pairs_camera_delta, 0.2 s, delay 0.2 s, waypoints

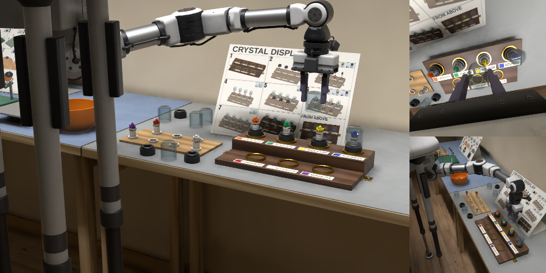R 292 -103 1619, 0 96 29, 87 15 -47, 43. Base. Camera 1355, 0 -96 -29

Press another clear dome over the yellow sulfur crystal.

position x=+19 y=+26 z=-8 rotation rx=+0.5 ry=+0.2 rz=-0.2 grip=-9 | base forward=+0 left=+0 turn_left=+0.0
